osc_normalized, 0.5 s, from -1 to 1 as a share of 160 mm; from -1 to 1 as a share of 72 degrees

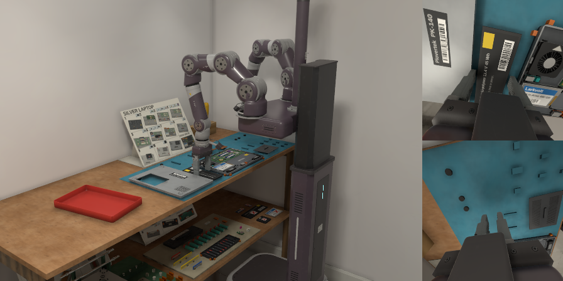R 412 -330 85, -1 0 -100, -100 1 1, 21. L 304 221 26, 1 0 -100, -1 -100 0, 74. Base. Camera -928 1764 785, 58 -76 -30, -80 -61 0

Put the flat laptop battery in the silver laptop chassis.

[0.000, 0.000, 0.000, 0.000, 0.000, 0.000, 0.55, -0.003, 0.000, -0.030, 0.000, 0.000, 0.000, -0.57, 0.000, 0.000, 0.000]
